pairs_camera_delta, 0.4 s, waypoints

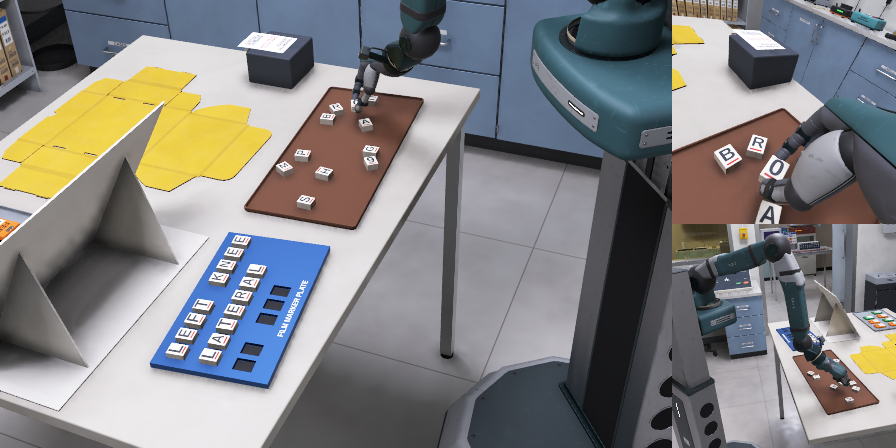R 44 -252 1794, -38 77 51, -15 -60 79, 13, tips 15 26 124, 16 64 125, 7 43 71. Base. Camera 937, -5 -79 -61

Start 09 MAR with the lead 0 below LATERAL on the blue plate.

position x=-30 y=+63 z=-86 rotation rx=-0.5 ry=-8.2 rz=-6.3 grip=-13 thumb thumb_x=+1 thumb_y=+13 thumb_z=-3 index index_x=+2 index_y=-12 index_z=-4 middle middle_x=+0 middle_y=+0 middle_z=-4 | base forward=+0 left=+0 turn_left=+0.0
